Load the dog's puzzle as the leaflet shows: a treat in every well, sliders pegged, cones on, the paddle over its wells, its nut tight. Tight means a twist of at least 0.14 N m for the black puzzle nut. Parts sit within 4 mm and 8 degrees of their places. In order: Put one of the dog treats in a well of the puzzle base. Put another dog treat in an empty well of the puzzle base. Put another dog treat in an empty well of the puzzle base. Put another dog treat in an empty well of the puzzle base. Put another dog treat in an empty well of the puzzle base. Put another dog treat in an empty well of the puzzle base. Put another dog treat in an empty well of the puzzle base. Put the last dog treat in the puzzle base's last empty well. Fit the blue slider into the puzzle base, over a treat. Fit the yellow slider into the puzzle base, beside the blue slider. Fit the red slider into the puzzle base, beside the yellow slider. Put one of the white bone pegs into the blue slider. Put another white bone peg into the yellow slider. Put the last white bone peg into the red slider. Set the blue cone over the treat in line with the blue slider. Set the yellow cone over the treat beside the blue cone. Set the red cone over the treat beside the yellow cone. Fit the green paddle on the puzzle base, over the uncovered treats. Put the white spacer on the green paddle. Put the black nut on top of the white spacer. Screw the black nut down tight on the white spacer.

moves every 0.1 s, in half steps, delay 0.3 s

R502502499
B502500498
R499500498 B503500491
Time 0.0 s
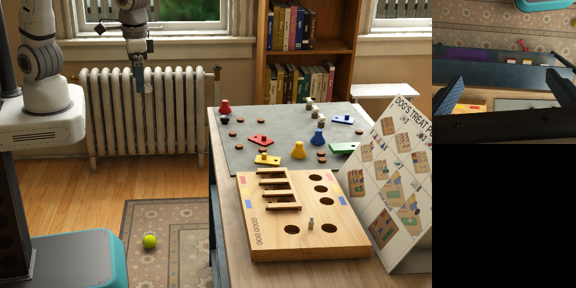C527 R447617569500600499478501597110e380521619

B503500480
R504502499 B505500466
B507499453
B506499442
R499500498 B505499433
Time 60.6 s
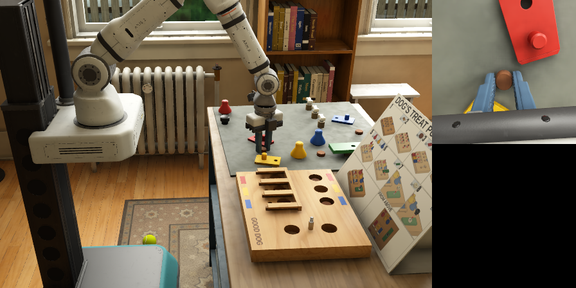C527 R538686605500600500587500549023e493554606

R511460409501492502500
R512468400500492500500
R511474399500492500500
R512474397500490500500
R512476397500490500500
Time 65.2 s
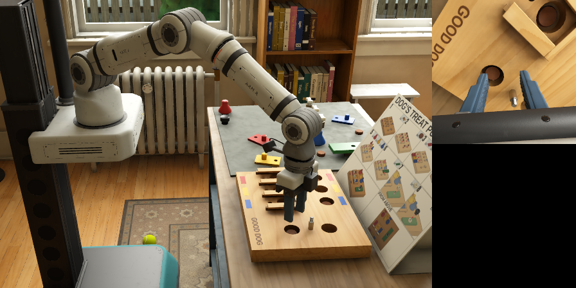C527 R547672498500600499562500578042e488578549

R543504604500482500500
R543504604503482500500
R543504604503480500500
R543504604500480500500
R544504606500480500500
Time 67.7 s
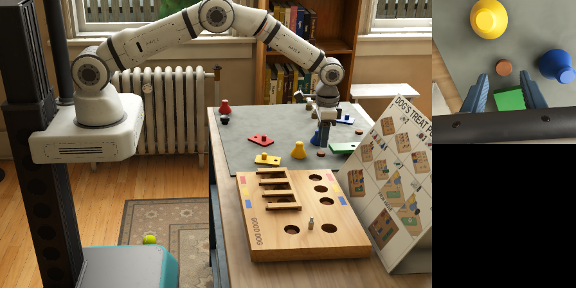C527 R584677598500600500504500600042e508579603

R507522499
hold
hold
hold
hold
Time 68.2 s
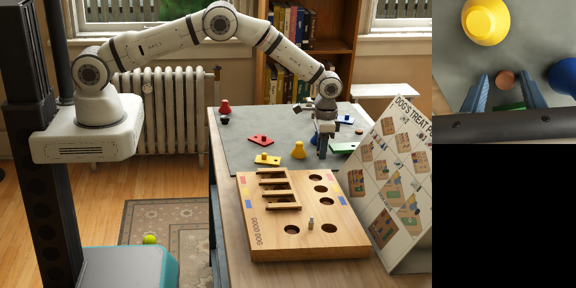C527 R584686598500600500504500600042e511585602

R508504501500500500480
hold
hold
hold
hold
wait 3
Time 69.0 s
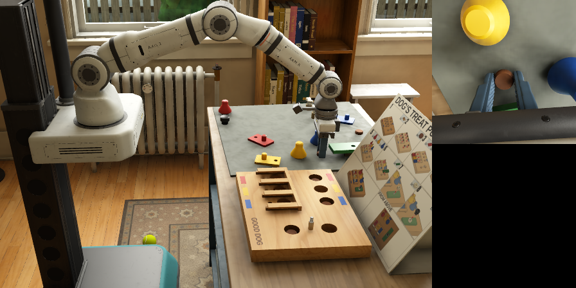C527 R584686598500600500504500600024e511585603

R507478497
R506452488500502500500
R500436462500508500500
R492442432501512502500
R489466406501516502500
R486490393500520500500
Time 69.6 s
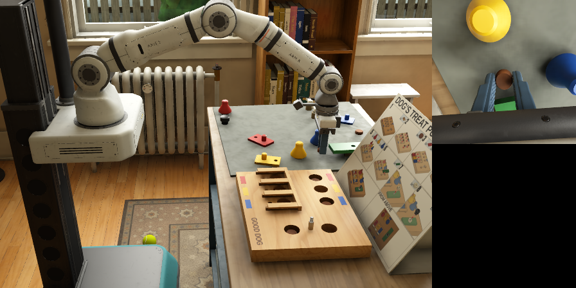C527 R584683598501600500505500600023e509581602

R484506387498522501500
R484508387498522501500
R485508386500522500500
R485506386500522500500
R485506386500520500500
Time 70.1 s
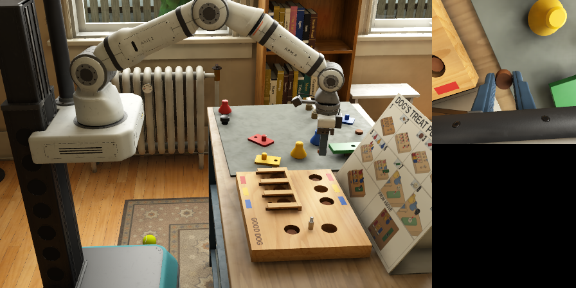C527 R579673573501600500521500598023e505575589

R486506393498520501500
R489506414498516501500
R494506438500512500500
R501506466
hold
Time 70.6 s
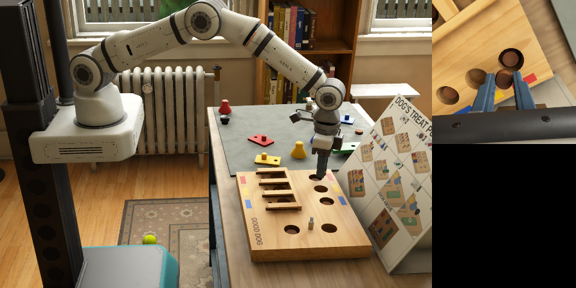C527 R572674544500600500539500592023e502577574

hold
hold
R510512497
R510522497
R510528497
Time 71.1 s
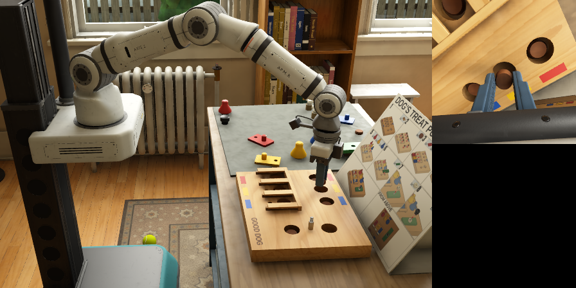C527 R570675536501600500544500590023e501579570

R507524497
hold
hold
hold
R509504498
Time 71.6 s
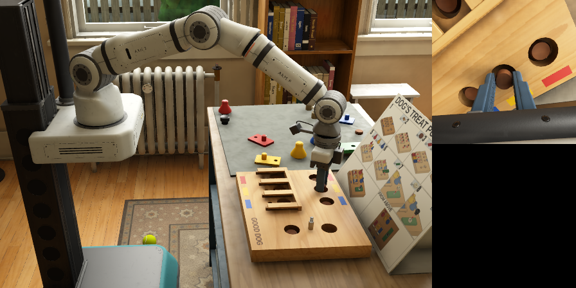C527 R571678536500600500544500590023e502582569

R509504498500500500508
hold
hold
hold
hold
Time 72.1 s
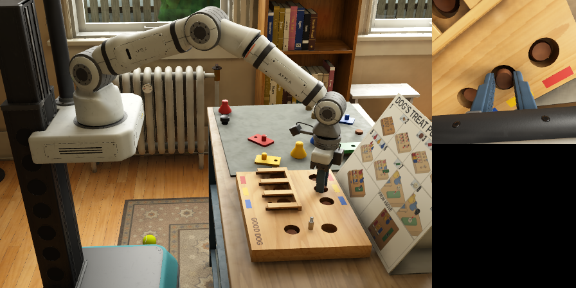C527 R571679536501600500544500590029e502582569

hold
R510480502500500500510
R514458514499498498500
R529458546498492494500
R544474577495486491500
R555488597496482488500
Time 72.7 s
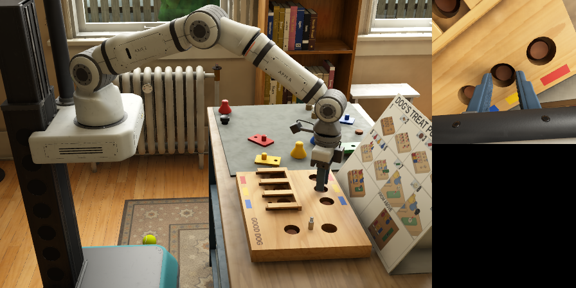C527 R572676537501600500544500590031e502581570

R556494601494482487500
R556498601496482485500
R557500603496482485500
R559498602496482485500
R557496603497482484500
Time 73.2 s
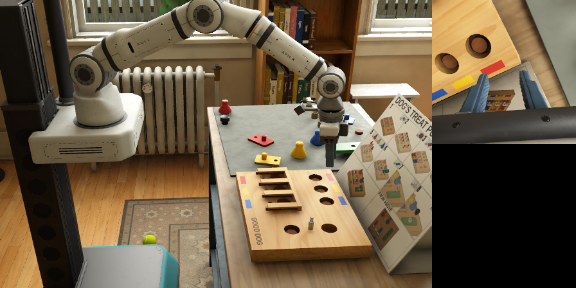C527 R582670559511599496531500595041e503574582

R557496603497482484500
R557498603499482486500
R559498604500482484500
R559498604500482484500
R559496604500482484500
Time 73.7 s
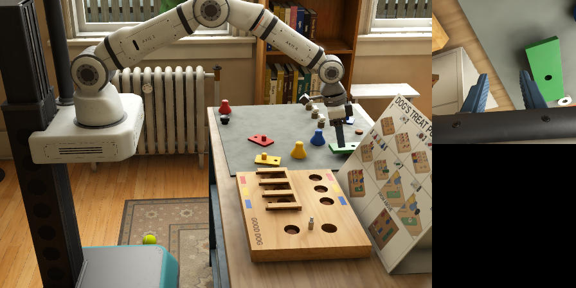C527 R596668586526597495515501599041e505574596

R560498606500482484500
R560498606500482484500
R560498606500482484500
R560504606502484483500
R559514599503484485500
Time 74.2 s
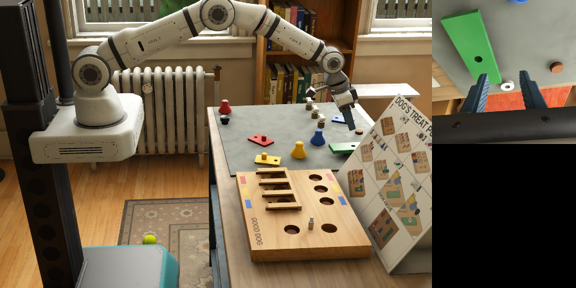C527 R610667614539592500499500600041e508579610

R545526572502488490500
R531534539501494494500
R521526516
hold
hold
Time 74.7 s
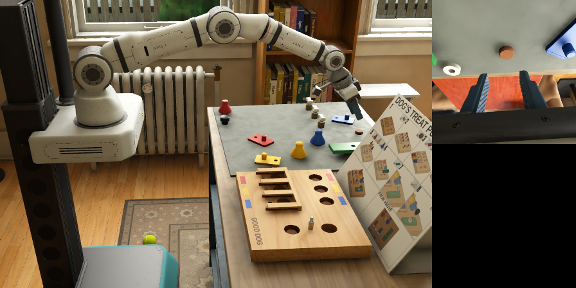C527 R621670637549587507486500599041e512592621

hold
hold
R511504501
R514512502
R521526501
R530538502502500499500
